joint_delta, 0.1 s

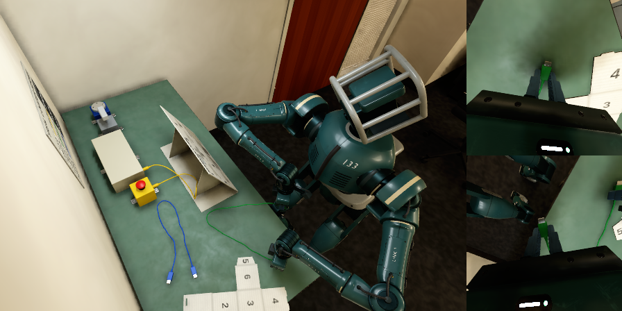R joints 97 24 -104 132 89 -71 -25, 256 -31 106, -7 9 -99, 74 67 1, 16. L joints 79 37 -101 112 74 -77 -156, 385 118 13, 0 0 -100, 81 59 0, 16. Torso joints 335. Base. Camera 763 270 1089, -38 -49 -79, -83 55 6

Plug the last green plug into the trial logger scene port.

R510507511505516493496484 L510505508511511489507484 B500500500
